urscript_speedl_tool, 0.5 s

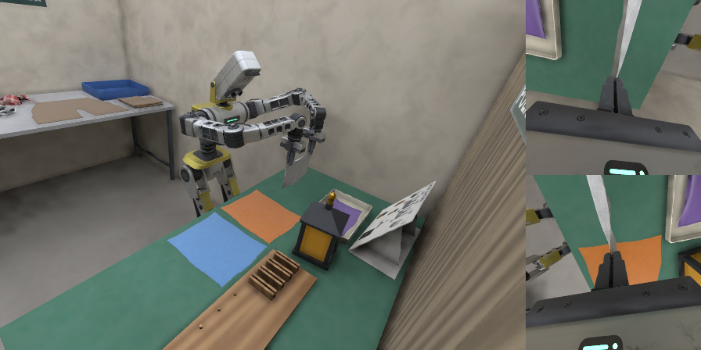R 200 559 1112, 0 100 0, 79 0 -61, 3. L 328 559 1272, 1 100 0, -78 1 62, 2. Base. Camera 1596, 6 50 86, 99 -13 0

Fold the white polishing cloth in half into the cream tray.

speedl(in_tool([0.000, 0.000, 0.000, 0.00, 0.00, 0.00]), a=5) # right
rq_move(246) # right
speedl(in_tool([0.000, 0.000, -0.001, 0.00, 0.00, 0.00]), a=5) # left
rq_move(255) # left
set_base([0.098, 0.000, -0.014])
